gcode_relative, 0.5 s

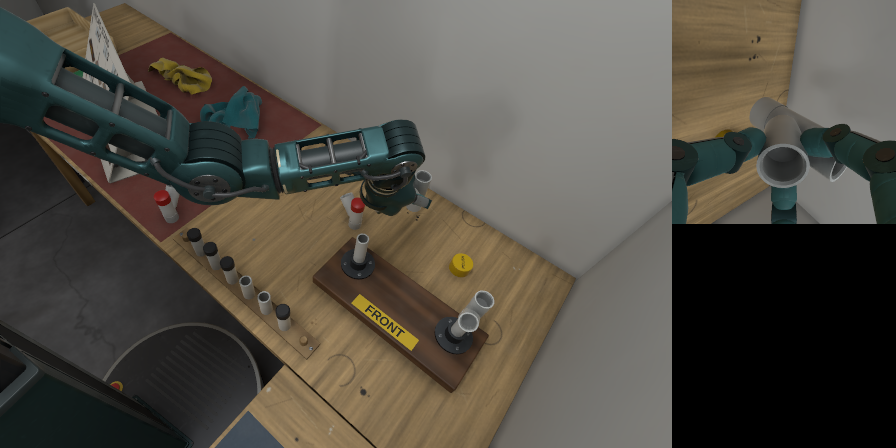R 535 -385 233, 68 -18 -71, 57 -47 67, 27, tips 0 -23 152, 19 11 152, -19 11 152. Base. Camera 7 -503 832, 52 27 -81, 53 -85 6

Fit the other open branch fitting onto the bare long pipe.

G91 G1 X0.0 Y0.0 Z0.0 A0.0 B0.0 C0.0 S12.1
M100 (base) -125.1 -4.9 4.5
